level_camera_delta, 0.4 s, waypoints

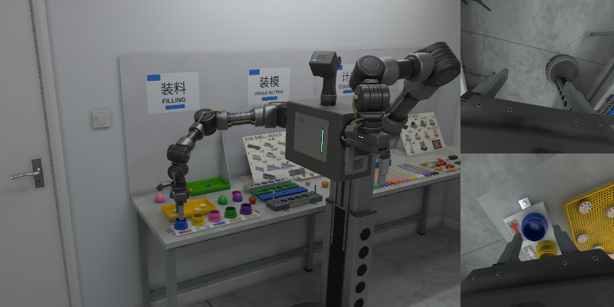R -232 789 1724, 0 100 0, -30 0 95, 62. L 367 374 1074, 0 100 0, -46 0 89, 110. Base. Camera 1660, 0 28 96, 100 0 0

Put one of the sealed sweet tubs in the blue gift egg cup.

R463501580500499499500 L500500500 B500500500
